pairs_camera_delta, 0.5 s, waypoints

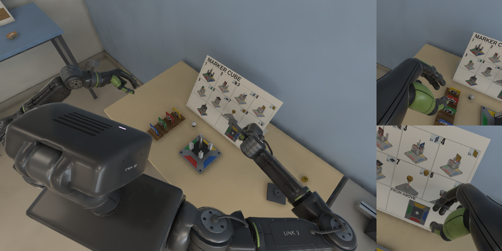R 235 41 887, -22 24 95, 72 -62 32, 20, tips 15 30 124, 24 64 126, 6 64 125, -10 40 66, -21 39 60. L -229 -154 841, 71 50 49, -15 79 -59, 20, tips 15 -29 124, 23 -64 126, 6 -64 126, -10 -40 66, -21 -39 60. Base. Camera 907, -1 -55 -84

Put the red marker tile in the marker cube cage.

R: position x=+1 y=+0 z=+0 grip=+1 thumb thumb_x=+0 thumb_y=+0 thumb_z=+0 index index_x=+0 index_y=+1 index_z=-1 middle middle_x=+0 middle_y=+0 middle_z=+0 ring ring_x=+0 ring_y=+0 ring_z=+0 little little_x=+0 little_y=+0 little_z=+0 | L: position x=+95 y=+52 z=+116 rotation rx=+12.7 ry=+3.6 rz=+32.5 grip=-1 thumb thumb_x=+0 thumb_y=+0 thumb_z=+0 index index_x=+0 index_y=+0 index_z=+0 middle middle_x=+0 middle_y=+0 middle_z=+0 ring ring_x=+0 ring_y=+0 ring_z=-1 little little_x=+0 little_y=+0 little_z=+0 | base forward=+0 left=+0 turn_left=+0.0
